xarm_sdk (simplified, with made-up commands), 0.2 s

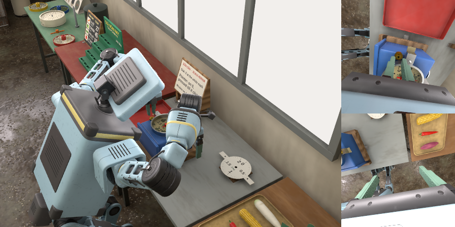R 343 -330 384, 0 0 -100, 0 -100 0, 110. L 409 142 212, 0 0 -100, 100 -1 0, 18. Base. Camera -245 -1228 1397, 38 68 -62, 86 -50 -2
right.set_servo_cartesian([342.6, -329.8, 384.5, 180.0, 0.0, 0.0])
right.set_gripper_position(850)
left.set_servo_cartesian([409.1, 141.5, 211.9, 179.9, 0.2, 89.2])
left.set_gripper_position(139)
base.move(0.0, 0.0, 0.0)

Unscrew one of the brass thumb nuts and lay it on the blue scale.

left.set_servo_cartesian([409.1, 141.5, 205.9, 179.9, 0.2, 89.7])
